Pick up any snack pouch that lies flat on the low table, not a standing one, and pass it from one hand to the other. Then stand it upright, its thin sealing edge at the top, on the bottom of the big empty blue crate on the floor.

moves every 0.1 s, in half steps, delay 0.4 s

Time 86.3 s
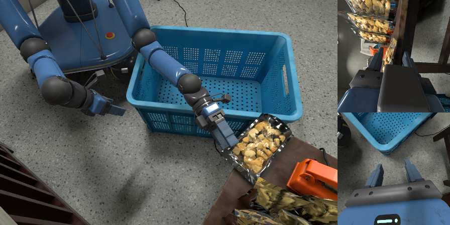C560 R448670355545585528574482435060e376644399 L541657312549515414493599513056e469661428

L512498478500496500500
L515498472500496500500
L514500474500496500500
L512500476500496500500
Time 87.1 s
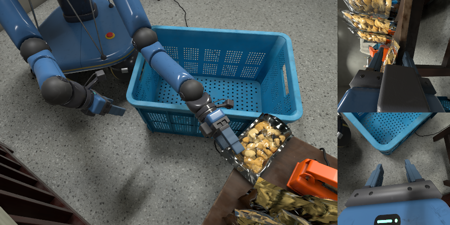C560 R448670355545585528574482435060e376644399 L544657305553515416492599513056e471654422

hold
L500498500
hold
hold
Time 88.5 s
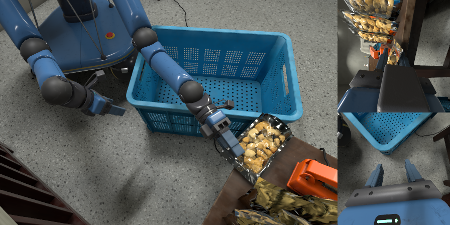C560 R448670355545585528574482435060e376644399 L544656305554516417492599513018e471654421

hold
hold
hold
hold
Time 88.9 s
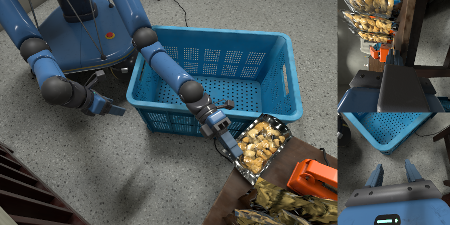C560 R448670355545585528574482435060e376644399 L544655305554516417492599513006e471654421

hold
hold
hold
hold
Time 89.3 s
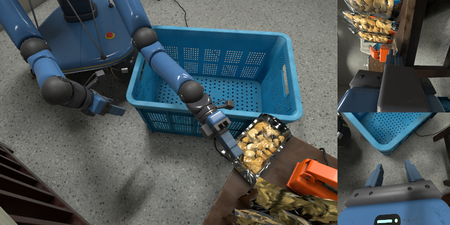C560 R448670355545585528574482435060e376644399 L544655305554516417492599513006e471654421

hold
hold
hold
hold
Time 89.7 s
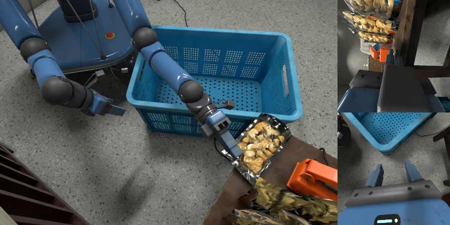C560 R448670355545585528574482435060e376644399 L544655305554516417492599513006e471654421

hold
hold
hold
hold
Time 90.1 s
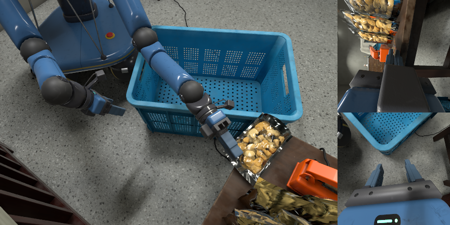C560 R448670355545585528574482435060e376644399 L544655305554516417492599513006e471654421

hold
hold
hold
hold
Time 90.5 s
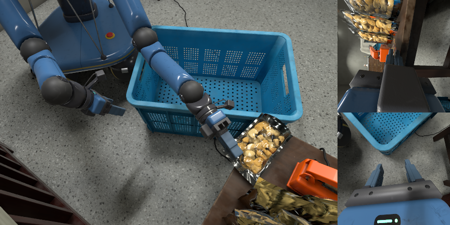C560 R448670355545585528574482435060e376644399 L544655305554516417492599513006e471654421

hold
hold
hold
hold
hold
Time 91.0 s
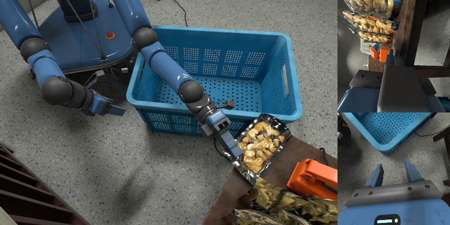C560 R448670355545585528574482435060e376644399 L544655305554516417492599513006e471654421

hold
hold
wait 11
R500494498 L504488503497500508500
R501486496502502498500 L507476505491498515500
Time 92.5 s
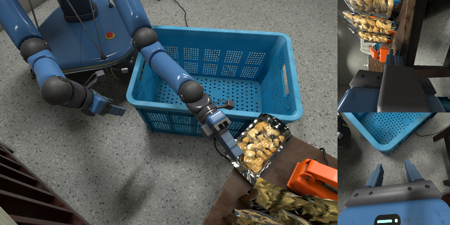C560 R448670355545585528574482435060e376644399 L544655305554516417492599513006e471654421

R501482496502504498500 L511464506488496522500
R501482496504504499500 L515458507485496530500
R503480494 L517452509483496532500
R503476492504504499500 L517450509483496532500
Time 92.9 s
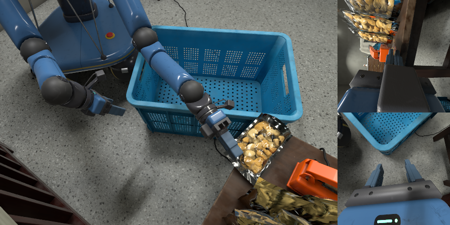C560 R449669355545585528574482435060e376643398 L545654305553516417488599511006e472654421

R501474492504504499500 L517452509485496532500
R501472492504504499500 L517452509485496532500
R501472492504506499500 L517450507483496532500
R502470490504506499500 L517452507482496534500
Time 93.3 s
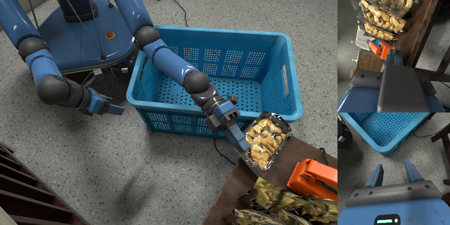C560 R449665353547583529572483433060e376640397 L548645307552518417466594499006e475651420

R502472490505504497500 L517452509482496534500
R503470492505504497500 L517452509485496532500
R503470492504506499500 L517450509485496532500
R501470492504506499500 L513452510485496532500
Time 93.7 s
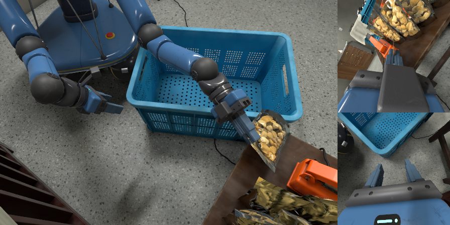C560 R449659352548582530570485430060e377638395 L552636308550520416447584488006e478648420

R501470492504504499500 L496460512487502532500
R501470492504504499500 L474468512489510533500
R504470490505504497500 L444478517495518528500
R502470490505504497500 L419490521501528520500
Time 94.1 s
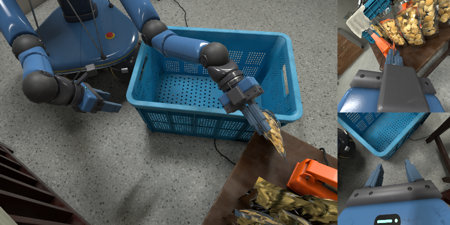C560 R450652350551580531566486426060e377633392 L556624310547522415426563475006e483642418

R501472492506506499500 L407502523502534514500
R501470492504506499500 L403510523504536513500
R501470492504504499500 L403512525506536511500
R501470492504504499500 L402512526506536511500
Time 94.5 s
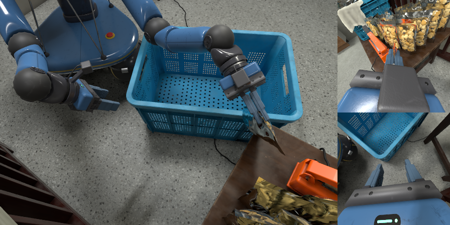C560 R450646348554578532564488424060e377629390 L547618314534526410412543480006e484644420

R503470492504504499500 L404512527504536511500
R501470492504504499500 L406514529504538511500
R501470492502504498500 L410514532504538511500
R501470492502504498500 L411514534506538511500
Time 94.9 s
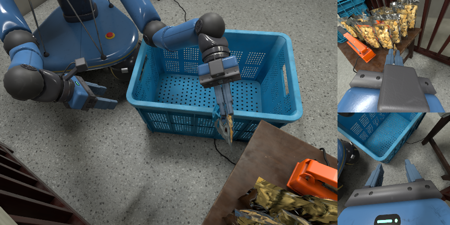C560 R451639346555576533561490421060e377624388 L526620319507531405406534505006e481650424

R501470492504504499500 L413512536506536511500
R499472494504504499500 L415512539504536511500
R499474494 L418514541504538511500
R501478494502502498500 L420514542504538511500
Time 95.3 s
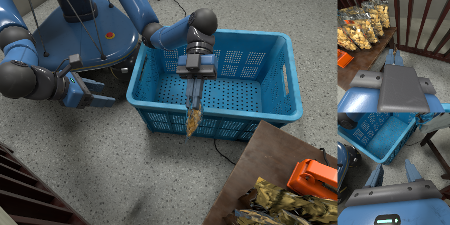C560 R451633344557575533558492419060e377619386 L506623326478534408409526531006e479654427

R501478494 L424512544505536509500
R499480496502502500500 L426512545505536509500
R500482498502502500500 L430512545504536511500
R501484496500502498500 L438512545504536511500
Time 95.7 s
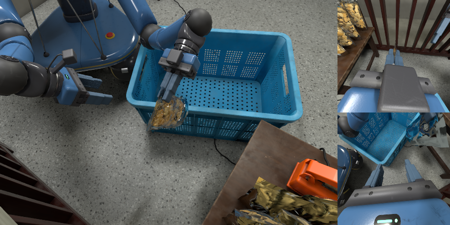C560 R451627342559574534556493418060e377615384 L488625335452534419419517556006e477657429

R501486496 L451508539503530509500
R500490498500502500500 L463506528501522506500
R500494500 L479502515501512504500
L495500505
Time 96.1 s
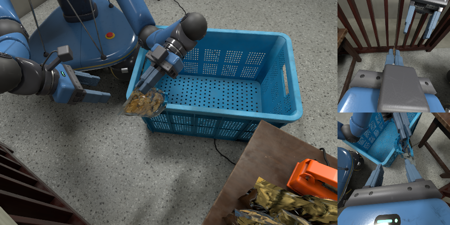C560 R451623341559573534555495417060e377612383 L472628345430532436435509576006e475660430

hold
hold
hold
hold
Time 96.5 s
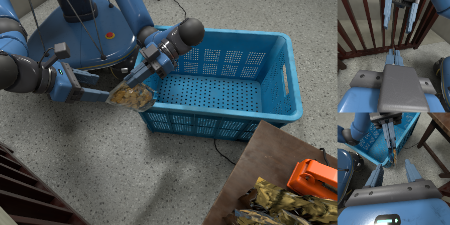C560 R451621341560573534554494416060e377611383 L466629350421530447446505584006e473661431

hold
hold
hold
hold
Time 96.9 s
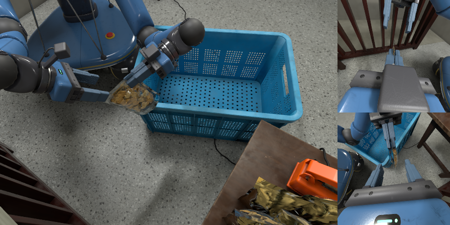C560 R451621341560573534554494416060e377611383 L466629350421530447446505584006e474660431

hold
hold
hold
hold
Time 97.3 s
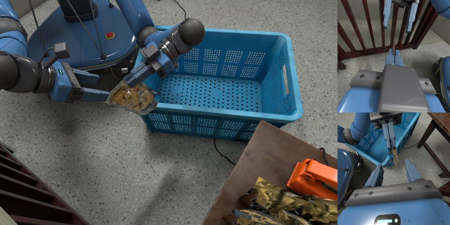C560 R451621341560573534554494416060e377611383 L466629350421530447446505584006e474660431

hold
hold
hold
hold
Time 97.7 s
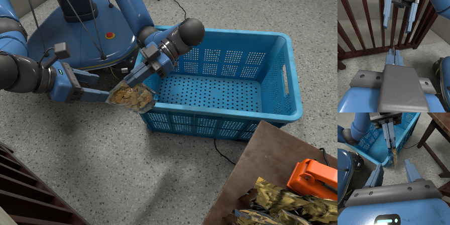C560 R451621341560573534554494416060e377611383 L466629350421530447446505584006e474661431

hold
hold
hold
hold
